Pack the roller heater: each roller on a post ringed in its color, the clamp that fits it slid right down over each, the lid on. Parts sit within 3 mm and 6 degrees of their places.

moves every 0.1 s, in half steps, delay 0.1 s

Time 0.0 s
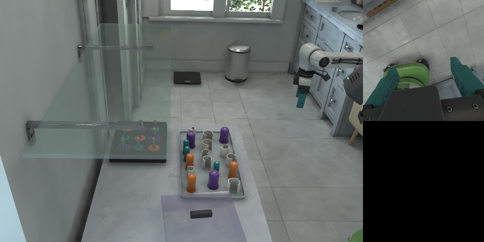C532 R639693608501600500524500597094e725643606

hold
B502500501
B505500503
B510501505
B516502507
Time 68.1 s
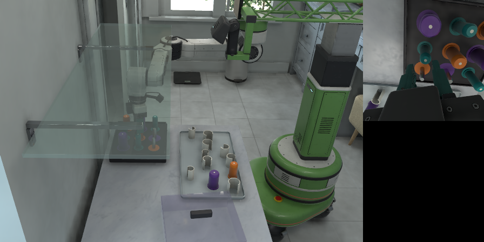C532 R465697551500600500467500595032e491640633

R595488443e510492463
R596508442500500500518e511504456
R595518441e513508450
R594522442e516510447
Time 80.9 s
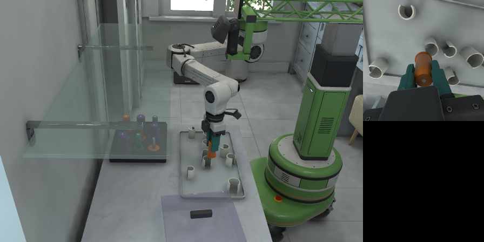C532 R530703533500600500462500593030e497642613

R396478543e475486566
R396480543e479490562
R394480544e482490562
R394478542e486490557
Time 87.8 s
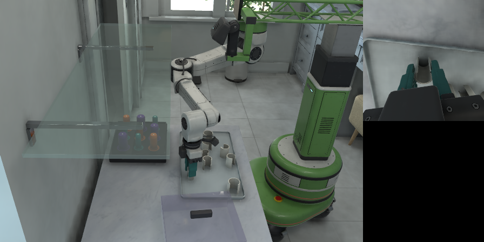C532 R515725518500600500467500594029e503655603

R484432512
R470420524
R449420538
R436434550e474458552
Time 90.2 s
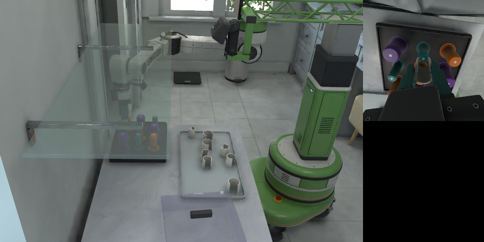C532 R444697571500600500467500594029e489640645

R500512500
R500528500
R500542500
R500550500
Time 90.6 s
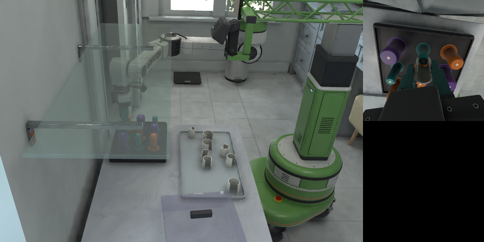C532 R444702571500600500467500594029e489644645

R503558500
R501560501e500530500
R500548500e501520501
R500534500500500500515
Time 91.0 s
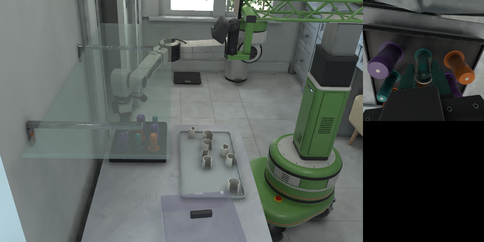C532 R444713572500600500467500594029e489650645

R501518499500500500509
R500502500
hold
hold
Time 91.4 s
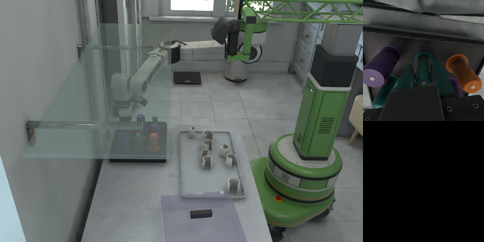C532 R444716571500600500467500594038e489651645

hold
R500496500
R500478500
R503454500
R508424500
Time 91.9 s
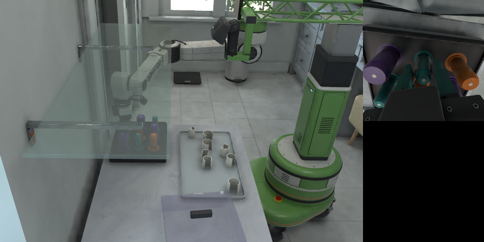C532 R444711571500600500467500594038e489649645

R520410499500502500500e499450510
R551422495500506500500e501448523
R586450492500510500500
R607484490499514499500
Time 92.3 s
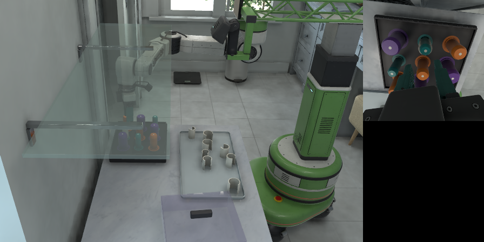C532 R454696570499600500471500596038e489640650

R613504489500518497518e500498524
R613520489501520499500e501502520
R613524489501520499500e501504511
R613528489500520497500e499512501
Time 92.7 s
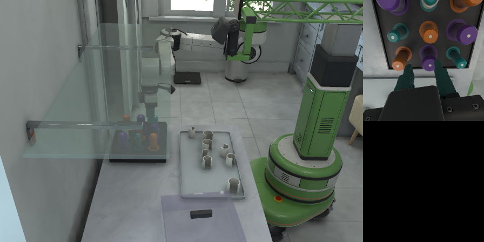C532 R478699568499600500484500599038e489640654

R613526489499518499500e499512499
R613528489499518499500e499512486
R613528489501520499500e499514480
R613526489501520499500e500512467
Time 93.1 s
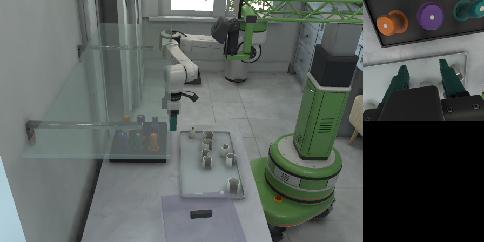C532 R502705566499600500498500600056e489642652

R613526489501518499500
R607526490499518499500
R600524491499516499500
R582526493500512500500e502514456
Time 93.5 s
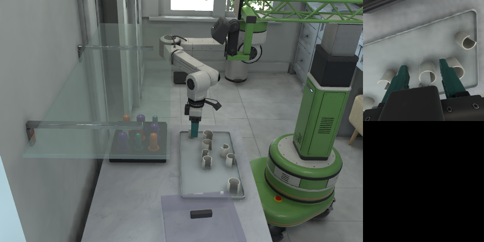C532 R524710564500600500511500599056e489646643

R562528494
R538524497
R518520498500500497500
R506510500
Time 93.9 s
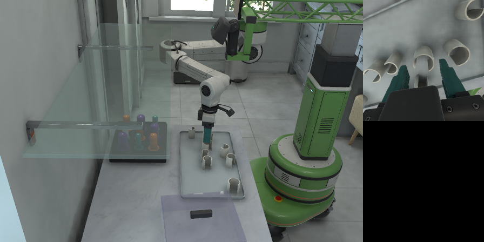C532 R533716563500600500514500599056e490649637

R500504500
R500500500
hold
R500500500
R500514500
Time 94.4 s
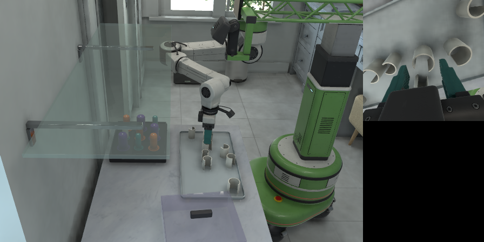C532 R534716563500600500514500599056e490650637

R500528500
R501536499
R501536499
R500528500
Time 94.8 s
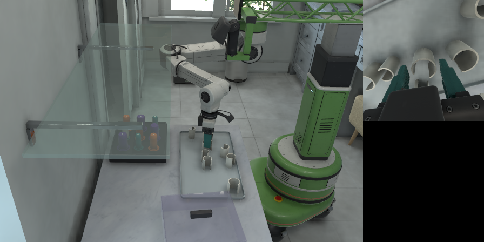C532 R534723563500600500514500599056e490655637

R500518500
R500508500
hold
hold
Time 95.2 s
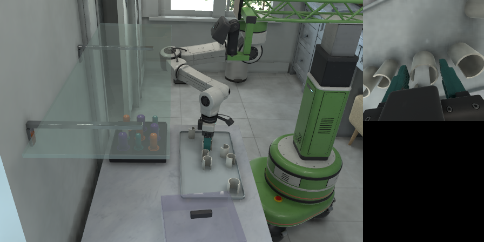C532 R534726563500600500514500599056e490656637

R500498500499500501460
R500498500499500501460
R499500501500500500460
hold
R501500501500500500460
